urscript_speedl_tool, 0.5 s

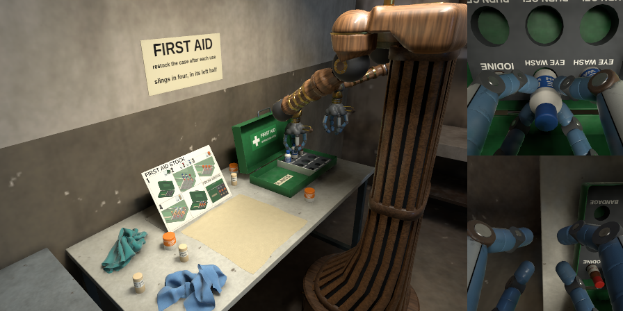R 612 690 1932, 0 100 0, -100 0 -4, 50, tips 0 -35 179, 35 0 179, 0 35 178, -34 0 178. L 352 784 1883, 0 100 0, 3 0 -100, 33, tips 0 27 179, 26 1 178, 0 -26 178, -27 1 178. Base. Camera 1678, -2 40 92, 100 5 0

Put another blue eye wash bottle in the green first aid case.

speedl(in_tool([0.000, 0.000, 0.000, 0.00, 0.00, 0.00]), a=5) # right
rq_move(190) # right
set_thumb([0.000, 0.000, 0.000]) # right
set_index([0.000, 0.000, 0.000]) # right
set_middle([0.000, 0.000, 0.000]) # right
set_ring([0.000, 0.000, 0.000]) # right
speedl(in_tool([0.000, -0.001, 0.022, 0.00, 0.00, 0.00]), a=5) # left
rq_move(231) # left
set_thumb([0.000, 0.000, 0.000]) # left
set_index([0.000, 0.000, 0.000]) # left
set_middle([0.000, 0.000, 0.000]) # left
set_ring([0.000, 0.000, 0.000]) # left
set_base([0.000, 0.000, 0.000])
